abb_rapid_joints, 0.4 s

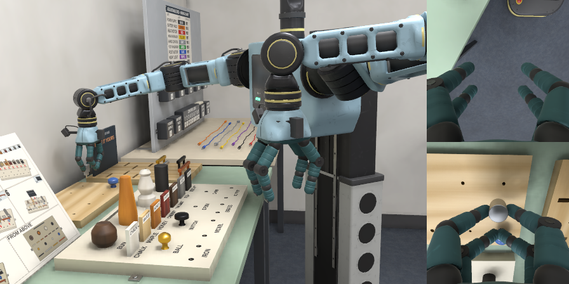R joints 79 65 -89 71 -92 80 -50, 514 -474 892, 1 -1 -100, -56 -83 0, 17, tips 18 -16 130, 19 17 131, -19 5 126, -19 -5 126. L joints 49 109 -44 137 -77 85 -147, 303 360 1013, -1 0 -100, -100 0 1, 60, tips 18 38 131, 19 -38 131, -19 -38 131, -19 38 131. Torso joints 703. Base. Camera 688 984 1238, -38 -91 -19, -92 39 -4
T_ROB_R: MoveAbsJ [79.2,65.1,-88.8,70.6,-92.0,79.7,-50.0], vmax, fine, tool0;
T_ROB_R: g_MoveTo 16.7;
T_ROB_R: Set_thumb [18.2,-15.9,129.5];
T_ROB_R: Set_index [18.6,17.0,130.7];
T_ROB_R: Set_middle [-18.6,5.0,125.9];
T_ROB_R: Set_ring [-18.6,-5.0,125.8];
T_ROB_L: MoveAbsJ [48.8,108.8,-44.1,137.0,-76.9,85.4,-147.1], vmax, fine, tool0;
T_ROB_L: g_MoveTo 60.1;
T_ROB_L: Set_thumb [18.4,38.1,131.1];
T_ROB_L: Set_index [18.6,-38.2,130.8];
T_ROB_L: Set_middle [-18.6,-38.2,130.9];
T_ROB_L: Set_ring [-18.6,37.9,130.7];
Set_torso [703.0];
Set_base [0.0,0.0,0.0];

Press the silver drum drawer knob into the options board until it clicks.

T_ROB_R: MoveAbsJ [83.2,73.6,-88.9,99.1,-92.9,85.0,-30.1], vmax, fine, tool0;
T_ROB_R: g_MoveTo 2.0;
T_ROB_R: Set_thumb [18.2,7.6,117.9];
T_ROB_R: Set_index [18.6,-21.0,107.6];
T_ROB_R: Set_middle [-18.6,-17.8,110.9];
T_ROB_R: Set_ring [-18.6,17.7,110.8];
T_ROB_L: MoveAbsJ [48.9,108.7,-44.0,136.9,-76.8,85.5,-147.1], vmax, fine, tool0;
T_ROB_L: Set_thumb [18.3,38.1,131.0];
T_ROB_L: Set_index [18.6,-38.8,130.8];
T_ROB_L: Set_middle [-18.6,-38.4,130.9];
T_ROB_L: Set_ring [-18.6,38.2,130.7];
